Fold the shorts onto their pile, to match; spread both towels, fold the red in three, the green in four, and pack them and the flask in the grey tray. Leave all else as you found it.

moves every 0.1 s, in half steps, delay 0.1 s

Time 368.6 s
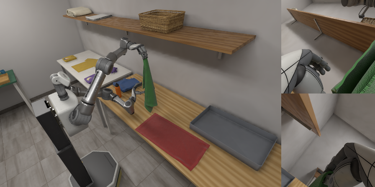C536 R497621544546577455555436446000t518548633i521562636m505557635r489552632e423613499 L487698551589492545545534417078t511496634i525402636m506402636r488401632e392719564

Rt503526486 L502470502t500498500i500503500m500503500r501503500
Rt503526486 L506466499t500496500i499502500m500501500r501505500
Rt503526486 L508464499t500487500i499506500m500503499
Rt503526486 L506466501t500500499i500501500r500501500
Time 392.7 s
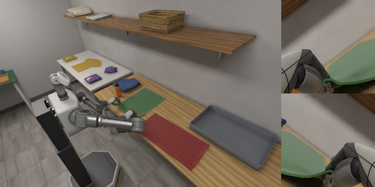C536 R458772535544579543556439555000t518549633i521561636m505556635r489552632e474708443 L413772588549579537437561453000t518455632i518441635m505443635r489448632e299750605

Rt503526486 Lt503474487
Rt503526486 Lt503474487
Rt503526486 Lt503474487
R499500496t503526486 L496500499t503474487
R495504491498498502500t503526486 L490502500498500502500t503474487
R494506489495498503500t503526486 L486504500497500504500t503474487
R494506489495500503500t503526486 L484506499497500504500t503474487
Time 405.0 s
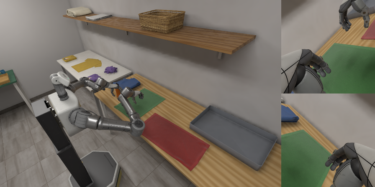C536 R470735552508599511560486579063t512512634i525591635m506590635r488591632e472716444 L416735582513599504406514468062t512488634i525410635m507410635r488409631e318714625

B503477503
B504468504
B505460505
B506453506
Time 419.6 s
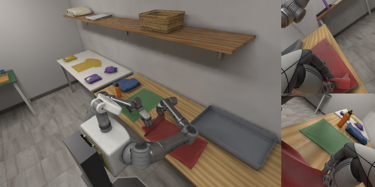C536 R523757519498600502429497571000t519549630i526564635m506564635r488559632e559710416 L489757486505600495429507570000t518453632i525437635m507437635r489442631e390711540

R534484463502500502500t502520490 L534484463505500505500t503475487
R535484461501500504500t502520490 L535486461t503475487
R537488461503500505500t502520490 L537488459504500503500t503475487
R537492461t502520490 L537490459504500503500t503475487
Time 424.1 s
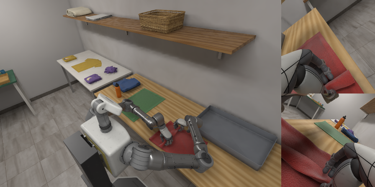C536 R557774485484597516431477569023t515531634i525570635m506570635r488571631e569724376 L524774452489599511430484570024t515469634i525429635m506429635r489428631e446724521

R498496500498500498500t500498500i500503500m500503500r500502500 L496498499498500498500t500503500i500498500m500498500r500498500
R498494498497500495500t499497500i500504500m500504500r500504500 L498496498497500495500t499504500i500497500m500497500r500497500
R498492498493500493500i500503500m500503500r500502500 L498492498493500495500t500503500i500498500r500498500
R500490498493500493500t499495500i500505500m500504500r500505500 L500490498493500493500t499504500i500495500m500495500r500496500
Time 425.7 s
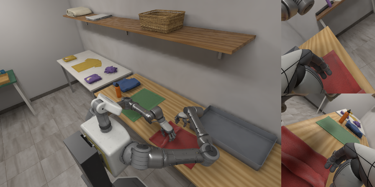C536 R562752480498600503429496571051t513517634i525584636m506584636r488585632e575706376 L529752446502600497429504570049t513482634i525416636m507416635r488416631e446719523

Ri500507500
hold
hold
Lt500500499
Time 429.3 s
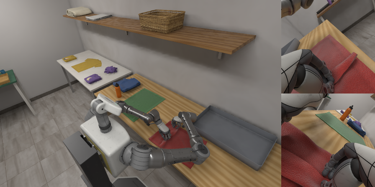C536 R554776493494600506429491570007t517539632i524561634m506564634r489562632e567720388 L525777463507600493430510570000t519452630i524441633m506436633r489437632e428731526

Rt499501500i500500501 Lt497513504i501491502m500496502r500494500
R496506499500500500500t499499501i500501501m500500501 Li501489502m500495502r500492499
R496502501493500493500t499498501r500499500 L495504503493500495500i501488502m500495502r500492499
R496500501489500490500t499497501r500498500 L496502501489500490500t499507502i501490502m500495502r500494500
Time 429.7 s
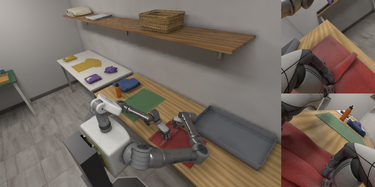C536 R554776493494600506429491570006t517540632i524561634m506563634r489561632e567721388 L525776464507600493430510570008t517460633i524437634m506435634r489435631e428731526

R494500501491500492500 Lt499507502m500496502
Rt499496501i501501500 L498502500496500497500t498508502m500496502
R498502498 Lt498509502i500497501r500502500
L498504500
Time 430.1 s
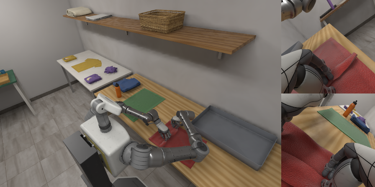C536 R553776493499600501429499571007t517539632i524561634m506563635r489559632e568719391 L525776464512599488430517570015t516462633i525430635m506432635r489429631e424733526

R498498500t499496502i500501501 L498498500t498509502i500499501r500503500
Lt498510502m500498501
Li500500501
Rt499498500r500499500 L498502498i500501500m500499501
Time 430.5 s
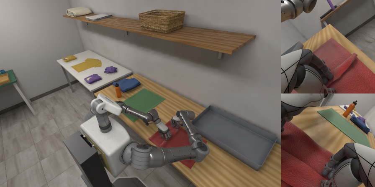C536 R553776493499600501429499571009t517538633i525562635m506563635r489559632e568718391 L525776464512599488430517570019t516466634i525429636m506431636r489432631e424733527

Ri500499500m500499500 Li500501500m500500501
Li500501499
Rr500499500 Li500501500
R501502496t499498501i500501500m500501500r500501500 L498504498t498509501i501499500m500497500r500497500
R501504494498500498500i500502500r500504500 L501506496502500500500t499507501i501501500m500499500r500500501
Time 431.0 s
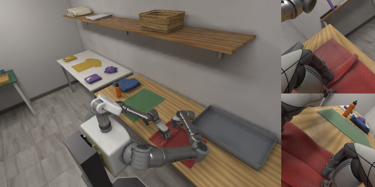C536 R553776493499600501429499571008t517538633i525562635m506562635r489558632e568718391 L525776464512599488430517570019t516467635i525431636m506432636r489432631e424733526

R503504494497500495500t499495501i500506500m500506500r500508499 L503508496504500503500t498510500i500497499m501495499r500497500
R503504494i500506500r500508500 L503506494503500505500t499508501i500497500m501497500r500499500
R505504493t499493501i500506500m500505500r500508500 L503506494503500505500t498510500i500495500m500494500r500497500
R505504493t499492502i500505501m500504501 L505506495504500503500i500495500m500495500
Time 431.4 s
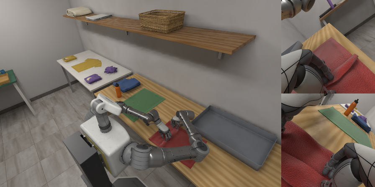C536 R554776493501600500429501571012t517538633i525566635m506566635r489565631e568718391 L526776463511599489430515570023t515470634i525431635m507430635r489430631e426733526

R505504493t498488502i500507501m500506501r500505500 L505506495504500503500t498512500i500492500m500492500r500495500
R505504493t498487502i500507501m500506501 L503506494504500503500t498510500r500497500
R506504491t497485502i501507500m500507501r500504500 L503506494504500503500t498512500i500492500m500491500r500495500
R506504491500500502500t497485502i501506500m500506501 L505506495502500502500t498511500i500498500m500491501
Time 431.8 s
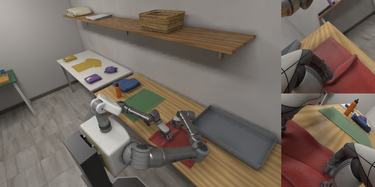C536 R555776492501600500429501571019t516535633i524571635m506571635r489571631e568718390 L527776462509599492430512570034t514475634i525424635m507425634r489426631e429732525

R505504493t497484501i501506500m500507501r500503500 L505506497502500502500t498514500i500497500m500489501r500493500
R505504493t498485501i500505500 L503504496502500502500t498513500r500494500
R505504493500500500500t497483500i500506500m500507500r500504500 L503504496502500502500t498515500i500495500m500498500r500493500
R506504491t497485500r500503500 L503504494502500502500i500497500m500502500
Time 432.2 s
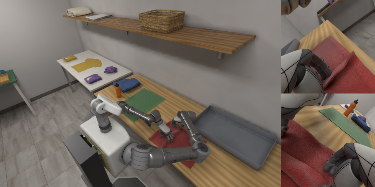C536 R555776491500600500429500570033t515527634i525577635m506577635r489574631e568718389 L528776461507600494429509570049t513482633i525420635m507414635r489420631e431732525

R505504493t497483500i500508500m501508500r500505500 L503504494t498512500i500495500m499500500r500495500
R505504493t498485500i500508500m501508500r500504500 L503504496502500502500t498511500i500495500m500498500r500495500
R505504493t497483500i500510500m500511500r500507500 L503504496i500495500m500496500r500495500
R505504493i500508500 L503506496t499508500i500495500m500496500r500496500
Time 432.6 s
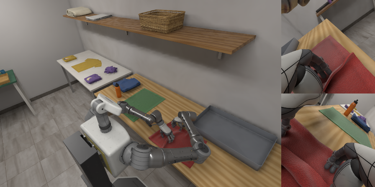C536 R557776490500600500429500570050t513517634i525583635m507583635r489579631e569718388 L529776460505600495429507570061t512492633i525414635m506413635r489413631e433731524

R505504493502500500500t497484499i500509500m500510500r500507500 L503504496500500500500t499506500m500496500r500496500
R505504493t498485498i500509499m500509500r500506500 L503504496t499506500i500496500m500496500r500496500
R506504491t497483498i500510499m500511500r500508500 L503504494500500500500i500497500m500496500r500496500
R506504491t497483498i500511499m500511500r500508500 L503504494i500496500m500497500r500497500
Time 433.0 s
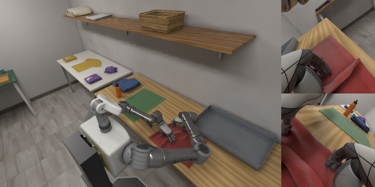C536 R557776489500600501429499571068t512508633i525593635m507593635r489587631e569718387 L530776459505600496429506570072t511497634i525409635m507409635r488408631e435731523

R505504493i500508500 L503504496500500502500t499503500i500496500m500497500r500496500
R505504493500500502500t500506501i500493501m500498500r500501500 L503504496m500497500
R503502494t501523502i500483501m500491500r500495500 L503504496500500500500t500502500i500496500m500496500r500496500
R503502494t502534501i499477500m500487500 L503502496t500501500
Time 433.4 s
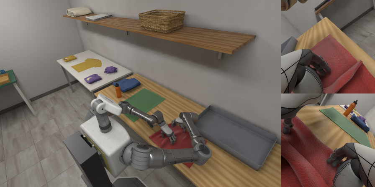C536 R559777488500600501429499570091t510495632i525602634m507602634r489595631e569718386 L531777458503600497429504570080t510501633i525404635m507405635r488404631e437731522

R503502492t501526499 L503502494500502500500t500501500i500496500m500495500r500496500
R503502492t500513499m500493500r500496500 L503502494t500499500m500497500
R503502492t498500499i500499500m500498500r500499500 L503502494500500500500t500501500i500495500m500495500r500495500
R503502494500500500500t498493501i501502501m500500501 L503502494t500499501i500498500m500499500r500498500
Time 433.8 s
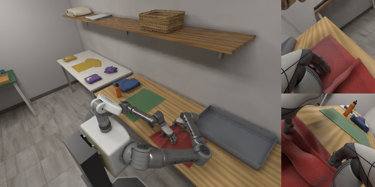C536 R560777487499600501429498571044t514525633i524581635m507589634r489589631e569718385 L531777458502600498429503571087t510504633i525400635m507400635r488399631e438730522

R503502492t498490501i501506501m500500501 L503502494500500500500t500501500i500496500m500496500r500496500
R505502493t499493501m500499501r500499500 L503502494t500498501i500499500m500499500r500499500
R505504493t499492500i500506500r500501500 L503502494t500500501i500496500m500495500r500496500
R503504492500500500500t499495500i500503500m500498500r500499500 L503502494500500500500t500499501m500499500r500499500
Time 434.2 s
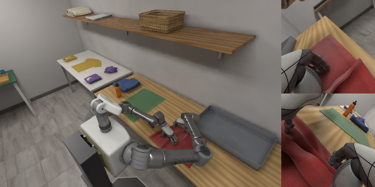C536 R561776486499600502429498571053t513518634i525585636m507589635r489588631e570718384 L532777457502600498429503571094t509507633i525396635m507396635r488396632e440730521

R503504492t499491500i500505500m499500500r500502500 L503502494t500500501i499496500m500496500r500496500
R505504493t498489500i500508500m499504500r500505500 L503502494t500501500i499497500m500495500r500495500
Rt498485499i500512499m500508500r500509500 L503502494i500497500
Rt497482499i500515499m500512500r500511500
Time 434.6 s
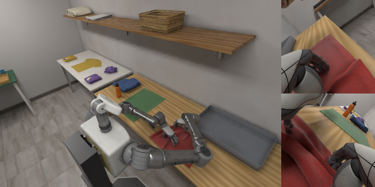C536 R561777485499600502429497571060t512513634i525589635m506589635r489589631e570718383 L533777456502600499429502570100t509509633i525392635m507393635r488393632e441730520

Rt497481498i501517499m500516500r500511500 Lt500498501
Rt497481497i501517498m500518499r500511500 Lt501496501
Rt497482496i500515497m500518499r500510500
Rt499491497i500510497m500513498 Lt501496501
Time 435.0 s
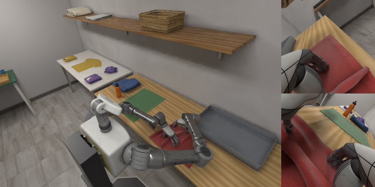C536 R562777485499600502429498571101t509491633i525611634m506607635r489604632e570718383 L534777455502600499429502570103t509511633i525390635m507389635r488389632e441731520

Rt501504502i500504499m500508499 Lt501496502
Rt501509503i500494502m500502499 Lt501495502
Rt501509503i500490503m500499500
Ri500491503m500497501 Lt501495502
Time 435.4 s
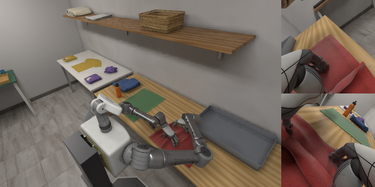C536 R562777485499600502429497571104t508487632i525619632m506619634r489610632e570719382 L534777455501600499429502570103t509510633i525390635m507389635r488389632e441731520

Rt500503501i500494502m500496501 Lt501494502
Rt500502501m500495502
Rt500502501i500496502m501494502
Rm501494501
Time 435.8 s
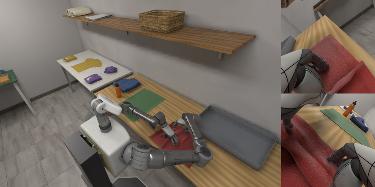C536 R562777485498600502429497571104t509492634i525611635m506615634r489610632e570718382 L534777455502600499429502570103t509509633i525390635m507389635r488389632e441730520

Rm500498501
Rt500505501i499496501m500497500r500496500 Lt501494501
Rt500512502i499493501m500496500
R498498500496500497500t500521503i499488502m500493501r500496500 L496498499496500497500
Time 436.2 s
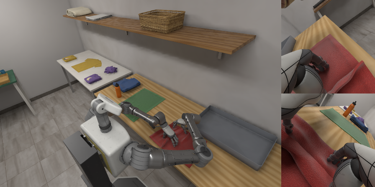C536 R562777485498600502429497571101t509494634i525609636m507613635r489610632e570718382 L534777455501600499429502570103t509509633i525390635m507389635r488389632e441730520

R496496499493500495500t500528502i499484502m500491501 L495494503493500495500
R494492501489500490500t500528499i499483501m500490500r500498500 L495488505489502490500t501496502
R494490501486500486500t499521497i499486500m500492500r500498500 L495484505486502486500
R494490499482500483500t498511497i500490499m500494500r500496500 L497484504484500485500t500498501
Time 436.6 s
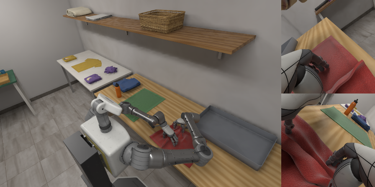C536 R562776485501600499429502571063t513521637i524596638m507604636r489606632e570717384 L533776456504600496430506571099t509505634i525390635m507389635r488389632e439731521

R494488497482500483500t501517492i500478495m500479498r500494500 L501486504484500485500t500499500
R499490492484500485500t499506496i500484497m500483499r500491500 L510488500486500486500t500501500
R502492488488500488500t499501498i500488498m500484499r500490500 L515492496488500486500t500502499
R505496485491500492500t498494501i501497500r500489500 L518496491491500491500t500504499
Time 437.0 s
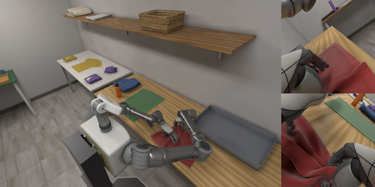C536 R562774484512598487430518570026t517538631i524575634m507584634r489599631e571712388 L535773456515598485431521569098t510504635i525390635m507389635r488389632e433734522

R508496485497500495500t498495501i501499500r500489500 L518498491
R510496485t499496501r500489500 L518498491t500503499
R511498484t499497501i500501500r500489500 L518498489t500501500
R511498484t499497501r500489500 L516498488
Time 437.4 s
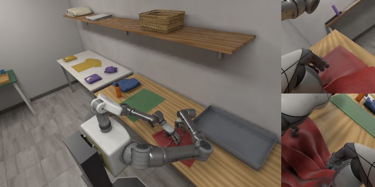C536 R564773481516597484431523569030t515530633i525574635m506579634r489585632e571711387 L539773455519597481432526569103t509509633i525390635m507389635r488389632e435736520

R511498484t499497501m500500501r500491500 L516498488
R512498486 L516498488
R513498484 L516498488
R513498484r500498500 L514498488502500500500t500499500
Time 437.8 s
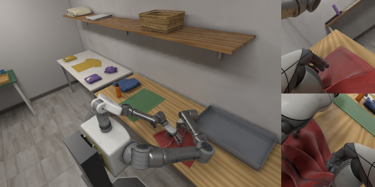C536 R566773478516597484431523569034t515527634i525575635m506579635r489573632e572711384 L543772452518597482432526569103t509509633i525390635m507389635r488389632e439735518

R511498484502500502500i500500501e504494490 L514498486
R511498484 L514498486502500502500t500499500
R513498484502500502500 L514498486502500502500
R513498484502500502500i500499500m500499500 L515498484502500502500
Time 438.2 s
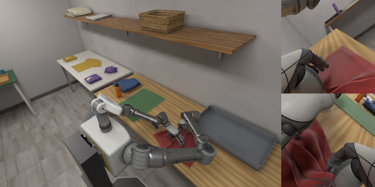C536 R569773475515598485431521569035t515526634i525575636m506579635r489572632e573709381 L546772450517597483432525569103t509509633i525390635m507389635r488389632e443735516

R513498484502500502500r500499500 L514500486
R513498484502500502500 L514498486502500500500
R512498486502500502500 L512498486504500501500
R510498487502500500500 L510498487
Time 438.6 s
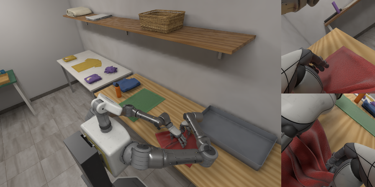C536 R572773471513598486431519569034t515526634i525575636m506578635r489571632e574709377 L550773447516597484431523569102t509508633i525390635m507389635r488389632e448734513

R508498491502500500500 L508500489502500502500
R503498494 L503498494
R500498498
hold
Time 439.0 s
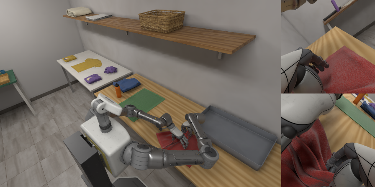C536 R574773470512598487430517570034t515526634i525575636m506578635r489571632e574709375 L552773445514598485431521569102t509508633i525390635m507389635r488389632e451733511

hold
L498498500
hold
R498496500t499494501i500505501m500506501r500506501
R498494500t496480502i500518502m500519501r500521502 L498496500
Rt495469500i500531500m500528500r500528501 L498494500
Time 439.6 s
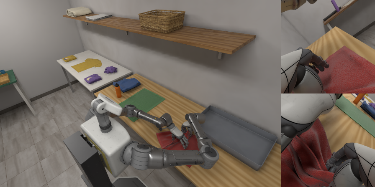C536 R575773470512598487430518570040t514523635i525578636m507581636r489574632e574709375 L552773445515598485431521569102t509508633i525390635m507389635r488389632e451733511

Rt498487501i500515501m500512501r500509500
R496496499t502512498i500489498m500486499r500492498 L496494499
R496494499t501507500i500495500m500496500r500507499 L496492499
R498486500t498487498i500513498m500513499r500518499 L496484499
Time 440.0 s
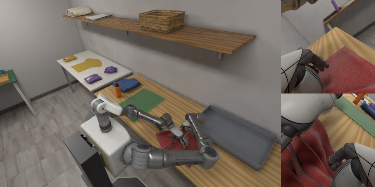C536 R575773469512598487430518570061t512512636i525590637m507590637r489586633e574709375 L552772445515598485431521569102t509508633i525390635m507389635r488389632e451733511

R498478500t498487499i500513499m500509499r500510499 L498478500
R498472500t499494498i500504498m500504499r500503498 L498472500
R496472497t500499499i500500499m500501499r500502499 L496470499502500502500
R498470498t499494499i500506499m500508499r500508500 L494468501505500505500
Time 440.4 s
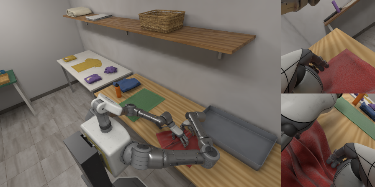C536 R575769469512598487430518569083t510501634i525601636m507600636r489600631e574708375 L552767445514598485431521569102t509508633i525390635m507389635r488389632e451731512

R500466498502500502500t499491500i500510500m500510500r500509500 L494464501509500508500
R503462494i500507500r500507500 L491464503511500510500
R506462491 L489464504511500510500
R508462489t500499500 L483462507511500510500
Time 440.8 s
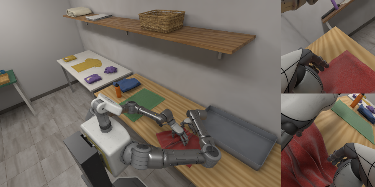C536 R576762469511599488430516570102t509492634i525611635m507610636r489610631e575705374 L551761446509599491430512570102t509508633i525390635m507389635r488389632e455725514

R510460489 L480462509511500510500
R512458486502500500500 L478460511511500510500
R513454482502500502500 L474460512508500511500
R515452480 L469458513508500511500
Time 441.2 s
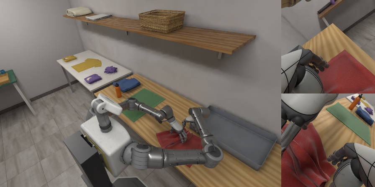C536 R578754466511599489430516570103t509492634i525611635m507610636r489611631e576701371 L547753448502600499429502571102t509508633i525390635m507389635r488389632e457717516

R517450481e505470493 L467458515511500510500
R520450479500500500500 L465458517511500510500
R522448477 L465456519511500510500
R518454479 L469460517509500509500
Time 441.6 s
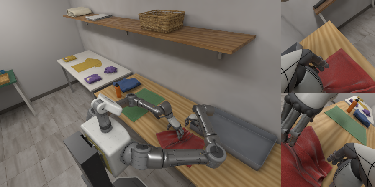C536 R582744462510599490430515570103t509492634i525611635m507610636r489611631e577695368 L540745452495600506429492570102t509508633i525390635m507389635r488389632e457709519

R513464482 L476470512507500507500
R506478489500500502500 L485482508
L491492503502502502500
hold
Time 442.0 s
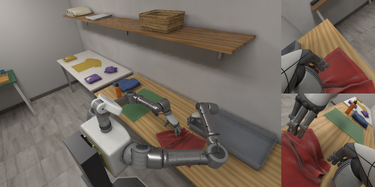C536 R585738459509599490430514570103t509492634i525611635m507610636r489611631e578691365 L536740454491599510430487570102t509508633i525390635m507389635r488389632e457703522

R498498502
Rt500501500i500501500r500499500 L498500498t500499500i500501500m500501500r500501500
R498502498502500500500 L504504490
R503510494t500507502i500497501m500498500r500497500 L511510480498498498500t500498500i500501500
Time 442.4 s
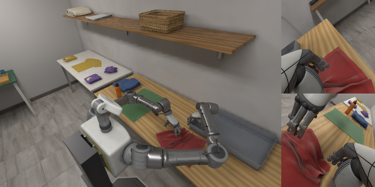C536 R585738459509599490430514570102t509492634i525611635m507610636r489611631e578691365 L536740454490599510430486571101t509508633i525390635m507390635r488390632e457702522

R510520487504500503500t500502500i500499500r500498500 L522516463496498497500i500501500r500503500
R513526484505498505500t500502500i500498500m500496500r500497500 L532524451496498497500t500493501i500504501m500502500r500505500
R515530482507498507500t500501499m500496500r500496500 L538526443497498495500t500498500i500501500m500501500r501500500
R515530482505498505500t500502500i500501499m500496500r500496500 L538528441497498495500t501496500i500503500m500504500r500501500
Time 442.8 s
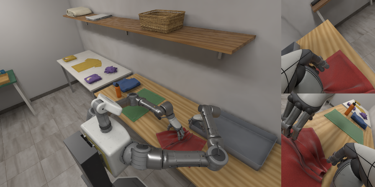C536 R588743457507600493429510570094t510496634i525605637m507607636r489608631e577694363 L542744446491599508429488570095t510504634i525393636m507391635r488393632e462705517

R515530482505498505500t501503500i500499498m500496500r500496500 L536528443495498493500t500497500i500503500m500505500r500504500
R513530484505498505500t500504501i500505499m500499500r500498500 L536528443t501496500i500504500m500505500r500504500
R515530484505498505500t500514501i500499500m500497500 L536528443495498493500t501496500i500504500m500505500r500504500
R515530484505498505500t500500499i500504499m500498500r500498500 L536526443i500503500m500505500r500504500
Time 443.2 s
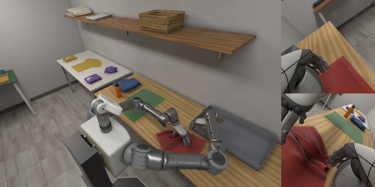C536 R591750453503600497428504569089t510500635i525606637m507604636r489603631e577698360 L550751434494600505428492569087t510500634i525397636m507396635r489396632e469710508

R515530482507500507500t500499499i500497499m500496500r500495500 L536526443495498493500t501497500i500503500m500505500r500504500
R515530484507500507500t500498499i501498498m500495500 L538526443t501497500i500503500m500505500r500504500
R515530482505498505500t501503500r500495500 L538528443495498493500t501496500i500504500m500505500r500504500
R513530484505498505500i500495499m500495500r500495500e497514504 L536526443t501496500i500503500m500505500r500504500
